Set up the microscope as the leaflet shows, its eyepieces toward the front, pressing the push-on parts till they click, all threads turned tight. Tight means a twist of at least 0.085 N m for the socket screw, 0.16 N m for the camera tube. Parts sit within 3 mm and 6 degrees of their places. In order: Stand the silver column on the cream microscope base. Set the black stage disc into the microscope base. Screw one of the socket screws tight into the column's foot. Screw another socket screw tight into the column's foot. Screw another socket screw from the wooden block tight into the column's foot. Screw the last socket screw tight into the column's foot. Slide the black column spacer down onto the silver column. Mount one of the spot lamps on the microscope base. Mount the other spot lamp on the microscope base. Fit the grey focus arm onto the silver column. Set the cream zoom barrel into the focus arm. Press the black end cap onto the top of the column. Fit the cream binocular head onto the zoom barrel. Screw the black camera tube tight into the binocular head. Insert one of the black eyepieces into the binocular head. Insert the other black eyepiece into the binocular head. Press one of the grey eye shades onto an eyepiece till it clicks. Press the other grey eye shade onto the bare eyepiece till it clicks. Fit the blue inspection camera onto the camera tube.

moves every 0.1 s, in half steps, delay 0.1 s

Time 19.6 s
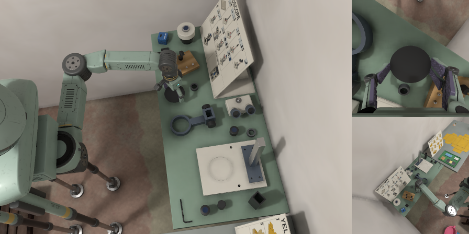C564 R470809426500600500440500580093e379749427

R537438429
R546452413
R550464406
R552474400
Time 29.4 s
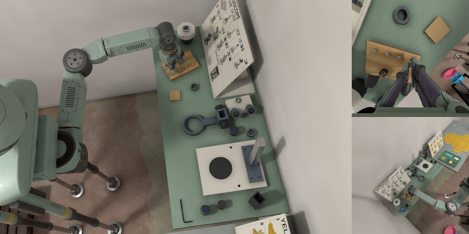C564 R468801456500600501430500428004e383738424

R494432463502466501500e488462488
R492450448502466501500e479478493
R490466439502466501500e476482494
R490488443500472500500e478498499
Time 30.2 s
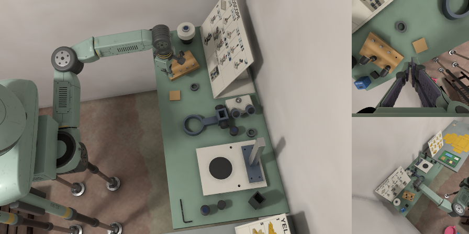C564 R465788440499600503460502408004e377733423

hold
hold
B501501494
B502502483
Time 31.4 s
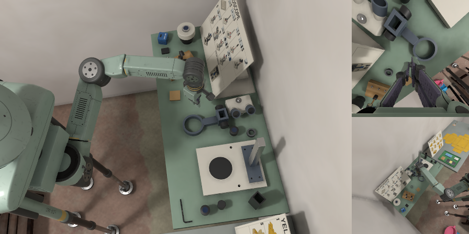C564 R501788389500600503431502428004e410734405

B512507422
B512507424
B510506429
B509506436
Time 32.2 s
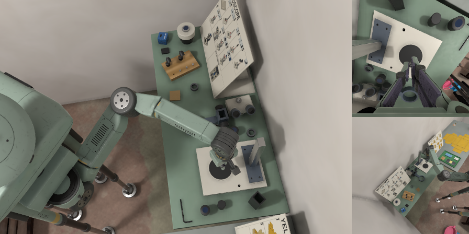C564 R517788332501600503411502454004e438734374

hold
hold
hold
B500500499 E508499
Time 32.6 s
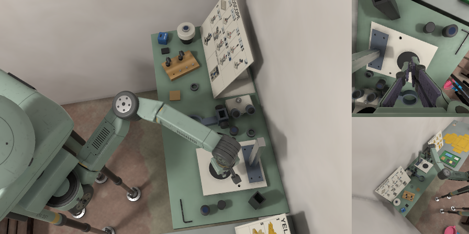C564 R518788329501600502411502455004e439734372

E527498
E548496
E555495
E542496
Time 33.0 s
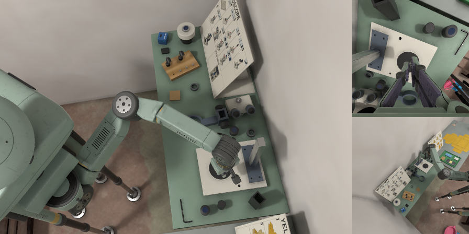C564 R518788329501600502411502455004e439734372

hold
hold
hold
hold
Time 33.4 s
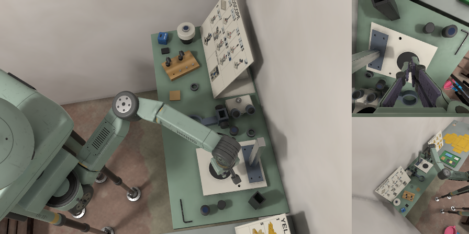C564 R518788329501600502411502455004e439734372

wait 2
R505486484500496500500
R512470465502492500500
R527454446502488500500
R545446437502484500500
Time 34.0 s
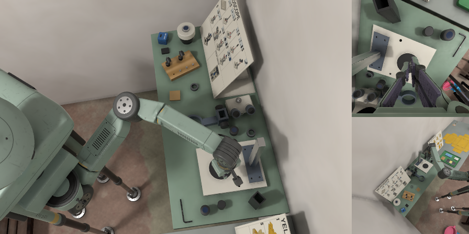C564 R519784324501600503412502452004e443731367

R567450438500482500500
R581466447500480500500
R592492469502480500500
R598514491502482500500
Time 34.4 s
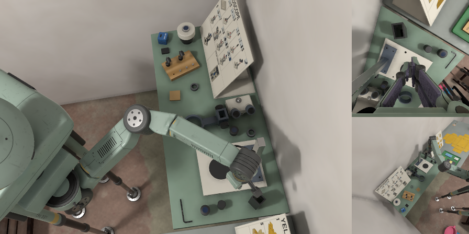C564 R533776313500600503419502441004e456730350

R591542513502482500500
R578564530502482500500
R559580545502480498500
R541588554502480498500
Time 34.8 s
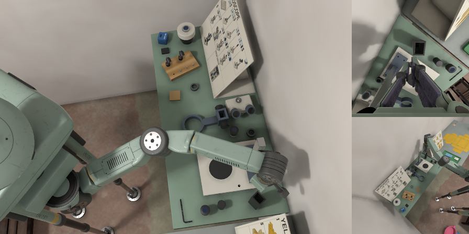C564 R552787317498600504429501429004e466739336

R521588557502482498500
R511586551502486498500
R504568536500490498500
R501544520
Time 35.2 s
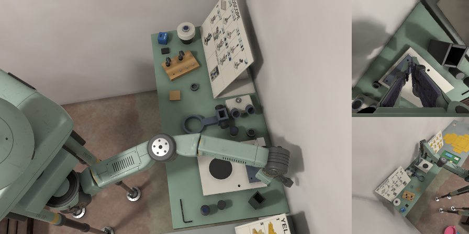C564 R555802326498600505437502423004e467748339

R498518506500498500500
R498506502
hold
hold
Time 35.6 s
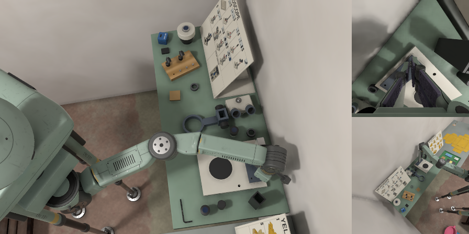C564 R555806328498600504438502422004e467749340

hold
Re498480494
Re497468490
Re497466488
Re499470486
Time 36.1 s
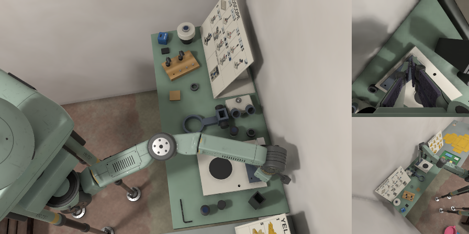C564 R555806328498600505438502422004e467744338

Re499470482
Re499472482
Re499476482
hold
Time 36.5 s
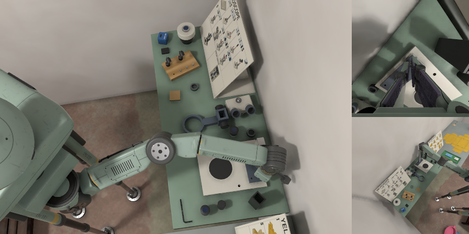C564 R555806328498600504438502422004e466738335

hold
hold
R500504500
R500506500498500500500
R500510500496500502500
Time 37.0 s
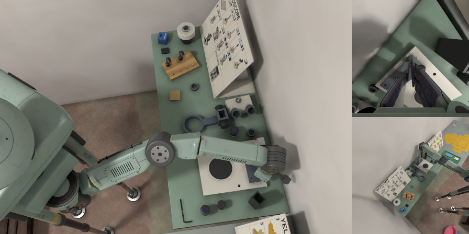C564 R555806328498600504438502422004e466738335

R500510500e502520508
R500510500
hold
hold
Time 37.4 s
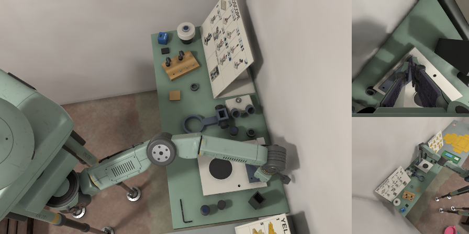C564 R555808328497600503438500422004e467741336

R500500500
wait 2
R500504500
R500506500
R500508500
R500508502
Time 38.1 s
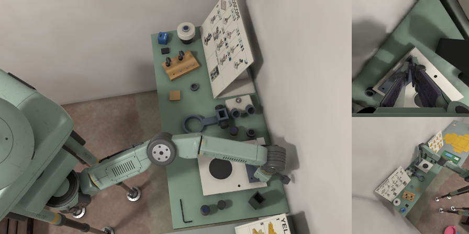C564 R555809328497600503438500422004e467741335

R500506500
hold
hold
hold
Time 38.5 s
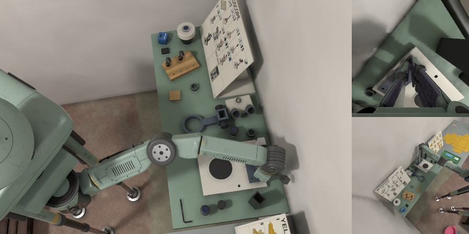C564 R555809328497600503438500422004e467741336

hold
hold
R500504500502516500500
R500502498504530500500
